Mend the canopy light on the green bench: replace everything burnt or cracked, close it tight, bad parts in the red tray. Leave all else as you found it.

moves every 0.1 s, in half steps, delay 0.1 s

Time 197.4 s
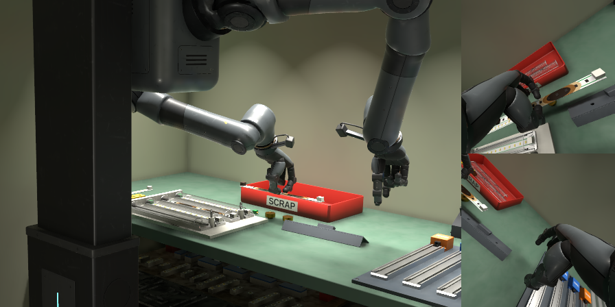C510 R590589624500600500552500586046t517504622i527589624m506544574r487540567e573481538 L535602686499600499450499413003t518468607i525439609m506456565r487459558e435538686

L540500612e532474514
L542500614e539474509
L539504608500502500500e546476502
L533520591
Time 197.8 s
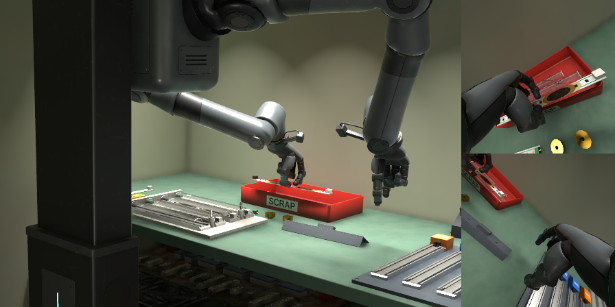C510 R590589624500600500552500586046t517504622i527589624m506544574r487540567e573481538 L544602710499600499449499414003t518468607i525439609m506456565r487459558e442532689

L524540564
L510554530500500498500
L503554506
L499546496
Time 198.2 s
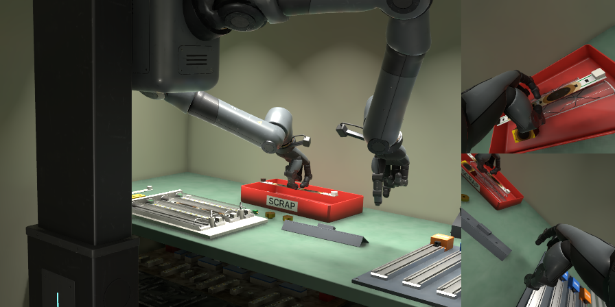C510 R590589624500600500552500586046t517504622i527589624m506544574r487540567e573481538 L549609725499600498448498414003t518468607i525439609m506456565r487459558e452531685

L499530496
hold
hold
L500500500
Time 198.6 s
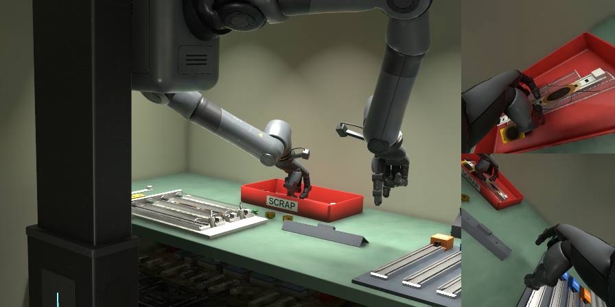C510 R590589624500600500552500586046t517504622i527589624m506544574r487540567e573481538 L549616724500600499448499414003t518468607i525439609m506456565r487459558e455533681

hold
hold
Lt500497499i500503498m500499500r500499500
Lt500499500i500501500m500499500
Lt500501500i500499500m500501500r500501500
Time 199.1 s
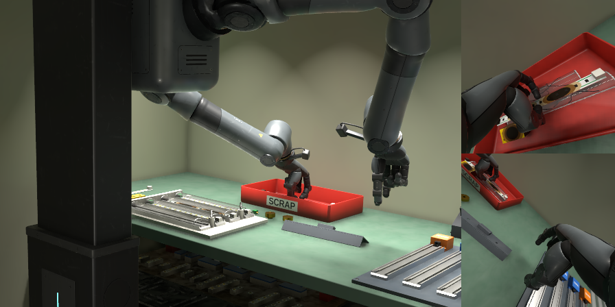C510 R590589624500600500552500586046t517504622i527589624m506544574r487540567e573481538 L549616724500600499448499414004t518468607i525439609m506456565r487459558e455533680

Lt500502500i500498500m500501500r500501500
Lt500503500i500497500
Lt500505500i500495500m500500504r500500503
Lm500500506r500501506
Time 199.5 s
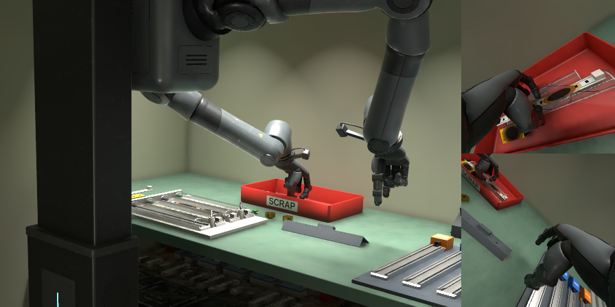C510 R590589624500600500552500586046t517504622i527589624m506544574r487540567e573481538 L549616724500600499448499414006t517469608i525438609m506457565r487459558e455533681

Lt500503500m500500506
Lm500500506r500500505
L500490500t500501500r500500503
L500476500m500499503
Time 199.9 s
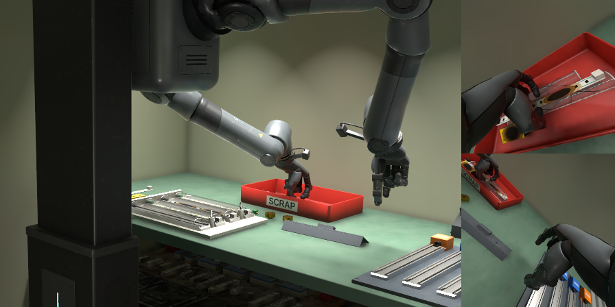C510 R590589624500600500552500586046t517504622i527589624m506544574r487540567e573481538 L549616725500600499448499414011t517473607i526434609m506457572r487460564e455533681

L500454500r500500501
L498436500e473478537
L490426501
L478430501
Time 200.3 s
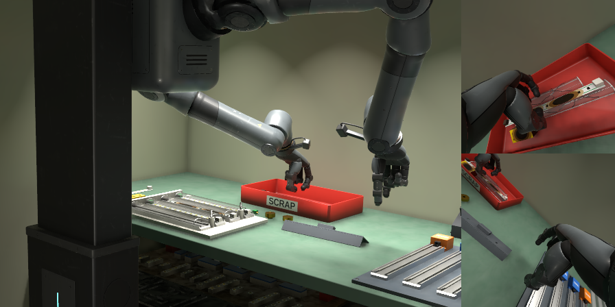C510 R590589624500600500552500586046t517504622i527589624m506544574r487540567e573481538 L549607724500600499449499414012t517474607i526434609m506456575r487460566e451530686

L442458499
L407486498
L387500498e386498528
L381502497500502500500e384492521
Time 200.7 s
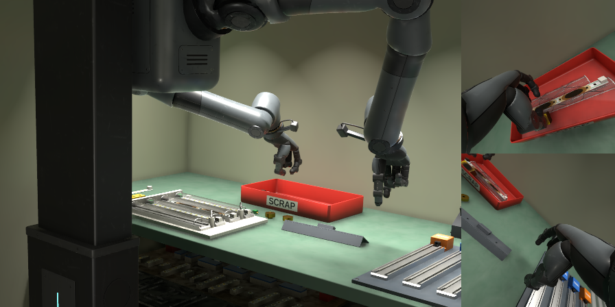C510 R590589624500600500552500586046t517504622i527589624m506544574r487540567e573481538 L538597724500600499449499414012t517474607i526434609m506456575r487460566e436529693

L379504497e385486514
L379504497e386480506
L383502497e393474498
L391506498e404470494
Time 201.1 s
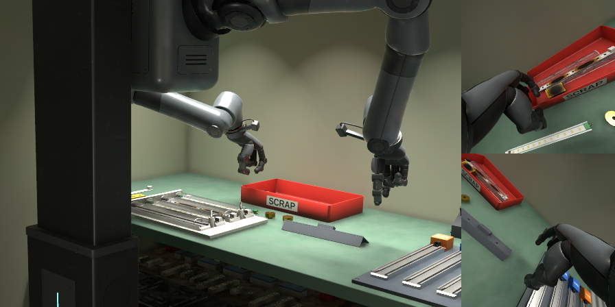C510 R590589625500600500552500586046t517504622i527589624m506544574r487540567e573481538 L512597724500600500448500415012t517474607i526434609m506456575r487460566e411526697

L420526498500500500500
L452546498
L480546499
L496532499
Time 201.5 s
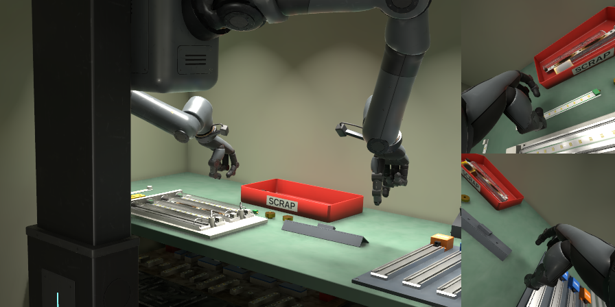C510 R589589624500600500552500586046t517504622i527589624m506544574r487540567e573481538 L494602723501600500448501415013t517474607i526434609m506456575r487460566e396523694

L502516500
hold
L500500500
hold
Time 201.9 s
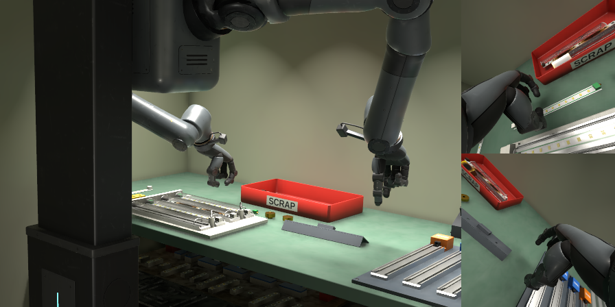C510 R590589624500600500552500586046t517504622i527589624m506544574r487540567e573481538 L494607723500600500448500415013t517474607i526434609m506456575r487460566e397525693

hold
hold
hold
hold
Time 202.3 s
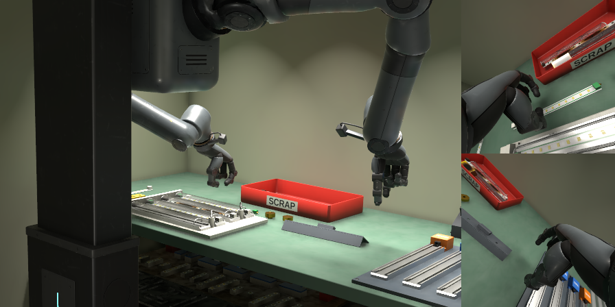C510 R590589624500600500552500586046t517504622i527589624m506544574r487540567e573481538 L494607723500600500448500415013t517474607i526434609m506456575r487460566e397525693

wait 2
L502510502t500502500i500498500
L502524502
L499544504
L499556506500498500500e517524490
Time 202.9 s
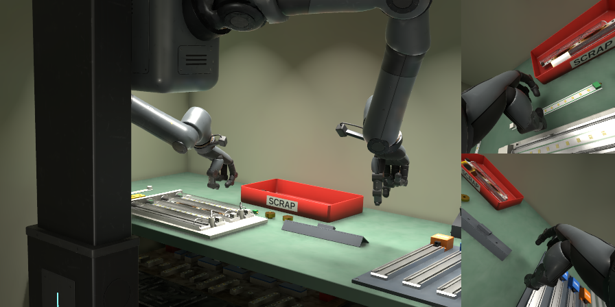C510 R590589624500600500552500586046t517504622i527589624m506544574r487540567e573481538 L494609724500600500447500415014t517475607i526432609m506456575r487460566e397526692

L499554504
L500542502
L500528500
L500518498
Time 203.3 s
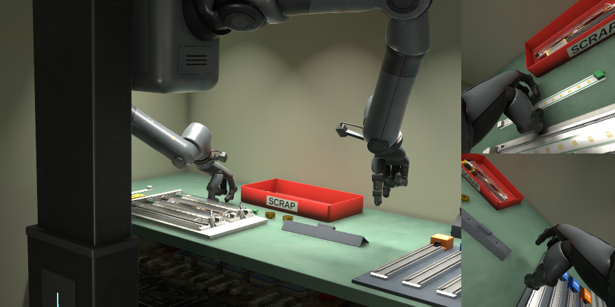C510 R590589624500600500552500586046t517504622i527589624m506544574r487540567e573481538 L494620725500600500448500415015t517476607i526432609m506456575r487460566e401531690

L496516498
hold
Lt500503501
hold
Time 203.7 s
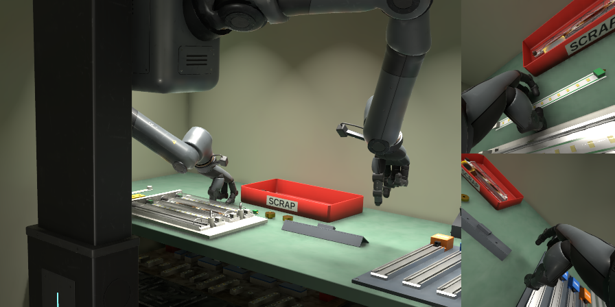C510 R590589624500600500552500586046t517504622i527589624m506544574r487540567e573481538 L495622725500600500448500415013t517474607i526432608m506456575r487460566e402533690

Lt500500501i500502501
Lt500497500i500504500
Li500505500
L496504498t500497500i500505500
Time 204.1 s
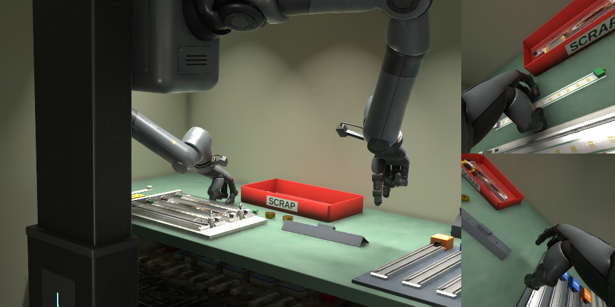C510 R590589624500600500552500586046t517504622i527589624m506544574r487540567e573481538 L495622725501600500448500415012t518473608i526434609m506456575r487460566e402533690

Lt500498500i500504500
Li500504501
Lt500498501i500504501
Lt500498501i500504501
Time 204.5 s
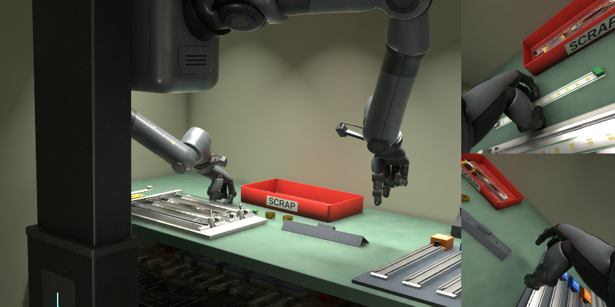C510 R590589624500600500552500586046t517504622i527589624m506544574r487540567e573481538 L494622725501600500448500415006t518470607i525439608m506456575r487460566e402533689

Lt500497500i500504500
Lt500500499i500501499
Lt500498498i500503498m500500497r500500498
Lr500500497
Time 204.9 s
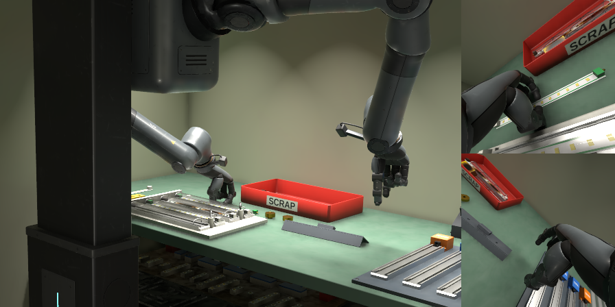C510 R590589624500600500552500586046t517504622i527589624m506544574r487540567e573481538 L494622725501600500448500415005t518470607i525441609m506456575r487460566e402533689

Lt500496499i500504499m500500497
Lm500500497r500500497
hold
Lm500500497r500500497
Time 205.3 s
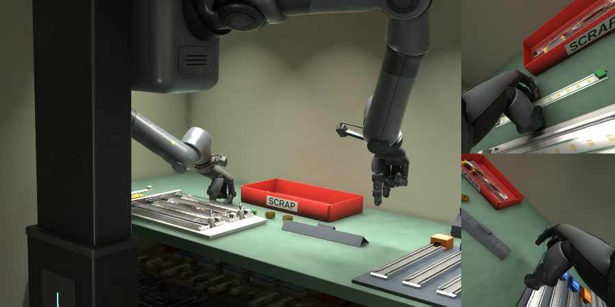C510 R590589624500600500552500586046t517504622i527589624m506544574r487540567e573481538 L495622725501600500448500415005t517470607i525442609m506456571r487460563e402533689

hold
Lm500500497r500500497
hold
Lm500500497r500499498
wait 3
L498500500
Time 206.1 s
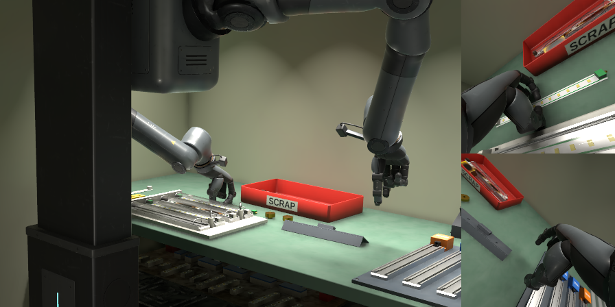C510 R590589624500600500552500586046t517504622i527589624m506544574r487540567e573481538 L495622725501600500448500415005t517470607i525442609m506456565r487459558e402533689

L498496500
L498488500
L498482500
L500476500
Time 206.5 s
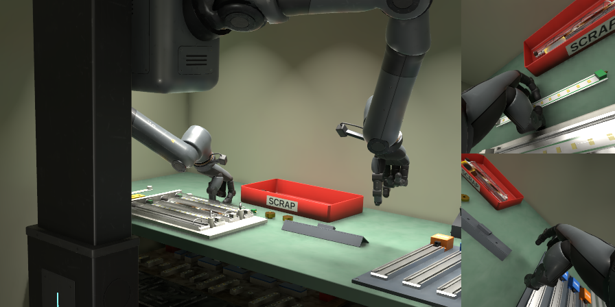C510 R590589624500600500552500586046t517504622i527589624m506544574r487540567e573481538 L494620725500600500448500414005t517470608i525442609m506456565r487459558e401532690

L500470500
L500472500
L500478500
hold
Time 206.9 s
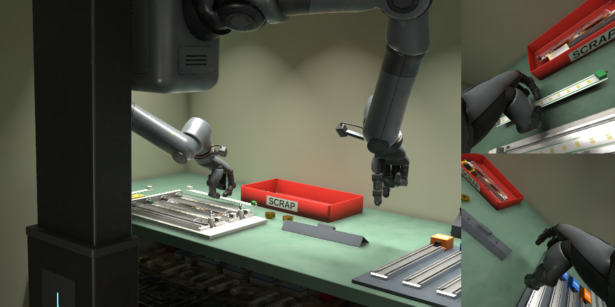C510 R590589624500600500552500586046t517504622i527589624m506544574r487540567e573481538 L494615724500600500448500415005t517470608i525442609m506456565r487459558e399530691

L500496500
hold
hold
L500486500
L500472498e495480511
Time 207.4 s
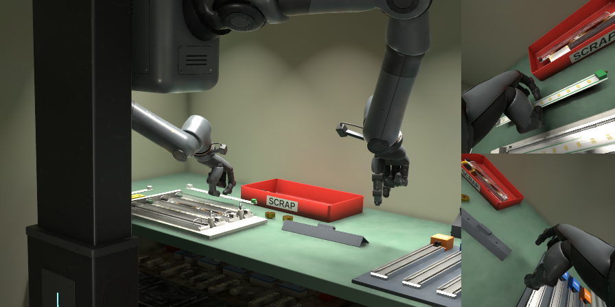C510 R590589624500600500552500586046t517504622i527589624m506544574r487540567e573481538 L494614725500600500448500414005t517470608i525442609m506456565r487459558e399529691

L503452492500504500500
L507438479500510500500
L517452446500524500500
L529472415498536500500
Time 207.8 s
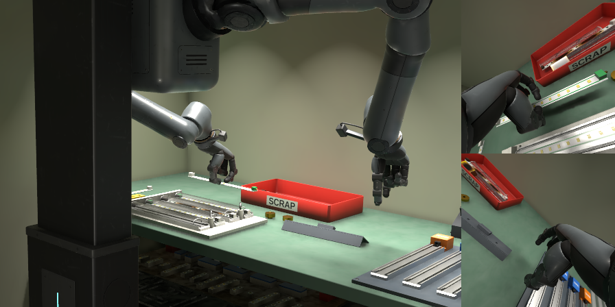C510 R590589624500600500552500586046t517504622i527589624m506544574r487540567e573481538 L495603721501600500443501418005t517470608i525442609m506456565r487459558e396524694

L536490396498544498500
L541496386500550498500e514504504
L539498384500552498500e524506505
L541498384498552500500e530508504
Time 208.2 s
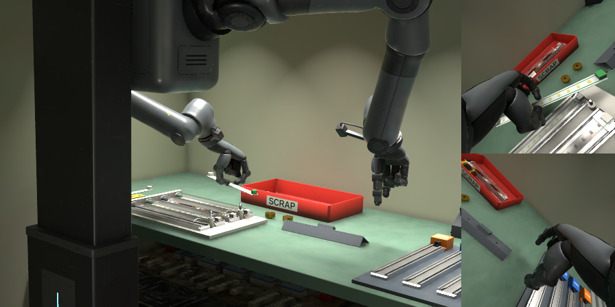C510 R590589624500600500552500586046t517504622i527589624m506544574r487540567e573481538 L503601698501600500419501441005t517470608i525442609m506456565r487459558e397524694

L539500384498550500500e536512503
L539498384498550498500e544512506
L539498382498552498500e550512506
L539498382498552498500e560510504
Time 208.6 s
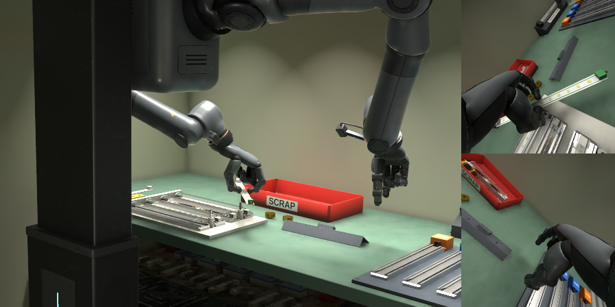C510 R590589624500600500552500586046t517504622i527589624m506544574r487540567e573481538 L512601673501600499403501476005t517470608i525442609m506456565r487459558e405526695

L539500384498550498500e568510503
L536504392500546500500e573510499
L529528415500536500500e562518490
L519552444498524500500t502496499i500504497r500499500
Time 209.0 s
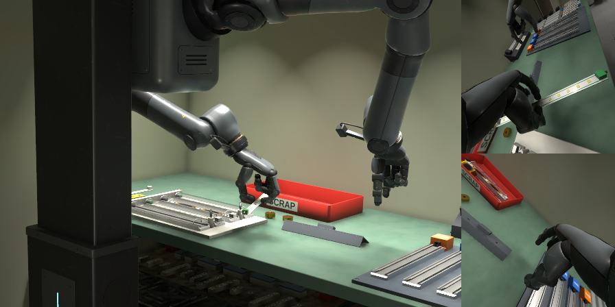C510 R590589624500600500552500586046t517504622i527589624m506544574r487540567e573481538 L520602649501600499401501511005t517470608i525442609m506456565r487459558e419528696

L508568473498512500500
L501570492
L498558500
L498540502
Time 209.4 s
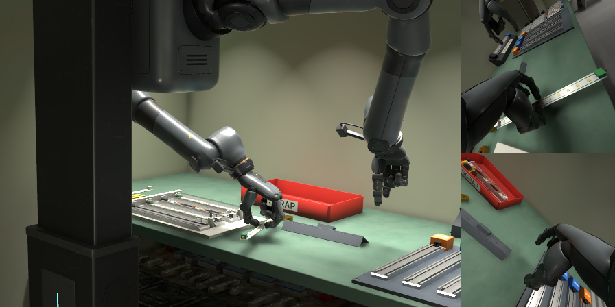C510 R590589624500600500552500586046t517504622i527589624m506544574r487540567e573481538 L522617644500600499402500519005t518470608i525442608m506456565r487458558e425535690

L500528502
L500520500
L500510500
L500502500500500498500
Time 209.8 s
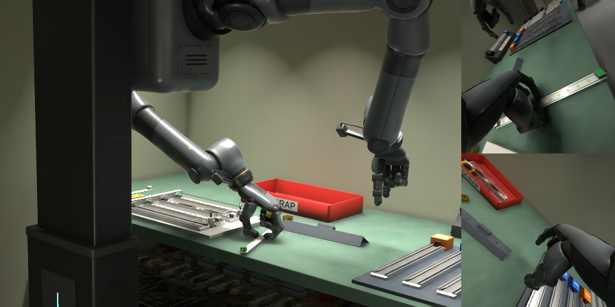C510 R590589624500600500552500586046t517504622i527589624m506544574r487540567e573481538 L522622644500600498402501519005t518470608i525442608m506456565r487458558e425538687

hold
hold
Rt500501498i500497496 Lt501496498i500503499
Rt500507492i499492489 Lt500499500i500501500
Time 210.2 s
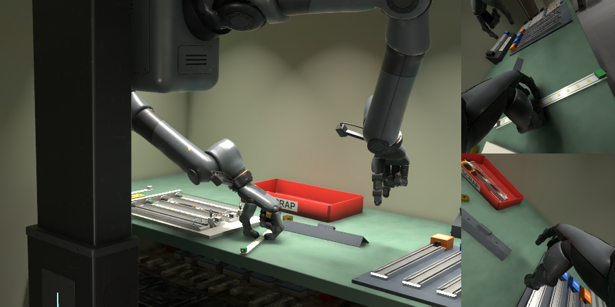C510 R590589624500600500552500586046t517504622i527589624m506544574r487540567e573481538 L522622644501600499402501519005t518470608i525442608m506456565r487458558e425539687

Rt500512486i499489486 Lt500501500i500499500
Rt500511488i499490490 Lt500502500
Rt500510492i499490495 Lt500503500i500497500
Rt500509498i499491499 Lt500506500i501492500m500501504r500501503
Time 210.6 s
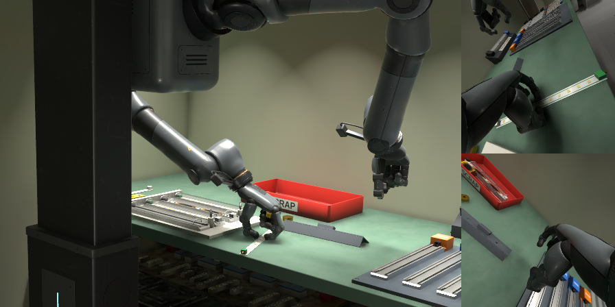C510 R590589624500600500552500586027t517516609i527576610m506544574r487540567e573481538 L522622644501600499402501519006t518471608i525441608m506456565r487458558e425539687

Rt500501499i500496499 Lt500503500m500500506r500501505
Rt501504499i500494498m500500498r500501498 Lm500500506r500501505
Rt500501500i500499500m500500501r500501500 Li500498501m500500505r500501505
Rt500503500m500500501r500500501 Lm500500504r500501504
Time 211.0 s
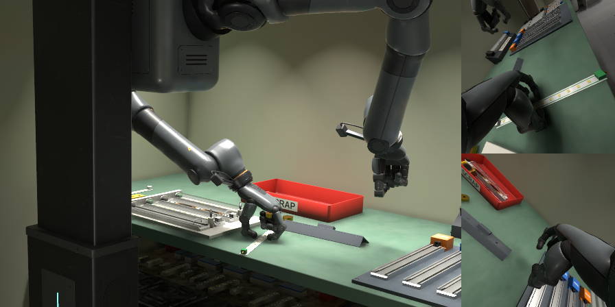C510 R590589624500600500552500586017t518522607i526568608m506544574r487540566e573481538 L522622644501600499402501519014t518475608i526434608m506456571r487459563e425539687

Rt500499500i500499501r500500501 Li500499500
Rt500505498i499495498m500500498r500500498
Rt500501500i500499500m500501500r500499500 L498498500
Ri500502500r500500501 L500488500
